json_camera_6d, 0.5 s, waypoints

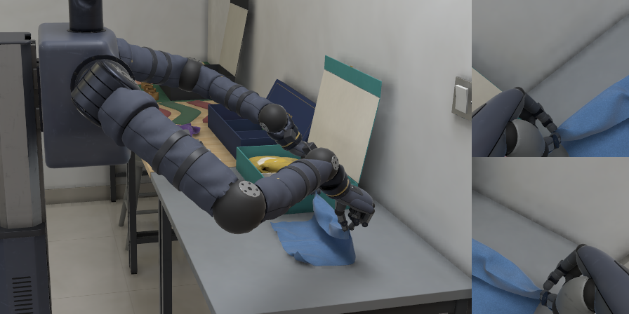R 260 159 1665, -7 83 55, 95 -10 28, 0, tips 16 40 123, 17 55 124, 7 44 65, -10 42 58, -22 41 53. L 207 85 1888, 4 97 25, -99 8 -15, 0, tips 16 -40 123, 16 -55 124, 7 -45 65, -10 -42 58, -21 -41 53. Base. Camera 1556, 2 -95 -31
{"right": {"position": [0.260, 0.159, 1.665], "rotation": [-0.291, -0.546, 0.785, 0.954, -0.104, 0.282], "gripper": 0.000, "thumb": [0.016, 0.040, 0.123], "index": [0.017, 0.055, 0.124], "middle": [0.007, 0.044, 0.065], "ring": [-0.010, 0.042, 0.058], "little": [-0.022, 0.041, 0.053]}, "left": {"position": [0.207, 0.085, 1.888], "rotation": [0.167, 0.238, -0.957, -0.985, 0.075, -0.154], "gripper": 0.000, "thumb": [0.016, -0.040, 0.123], "index": [0.016, -0.055, 0.124], "middle": [0.007, -0.045, 0.065], "ring": [-0.010, -0.042, 0.058], "little": [-0.021, -0.041, 0.053]}, "base": [0.000, 0.000, 0.000]}

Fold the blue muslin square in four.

{"right": {"position": [0.231, 0.167, 1.663], "rotation": [-0.245, -0.550, 0.799, 0.961, -0.025, 0.277], "gripper": 0.000, "thumb": [0.016, 0.043, 0.122], "index": [0.017, 0.052, 0.123], "middle": [0.007, 0.044, 0.065], "ring": [-0.010, 0.042, 0.058], "little": [-0.022, 0.042, 0.051]}, "left": {"position": [0.183, 0.093, 1.887], "rotation": [0.170, 0.279, -0.945, -0.985, 0.019, -0.171], "gripper": 0.000, "thumb": [0.016, -0.043, 0.122], "index": [0.017, -0.053, 0.124], "middle": [0.007, -0.045, 0.065], "ring": [-0.010, -0.042, 0.057], "little": [-0.021, -0.041, 0.053]}, "base": [0.000, 0.000, 0.000]}
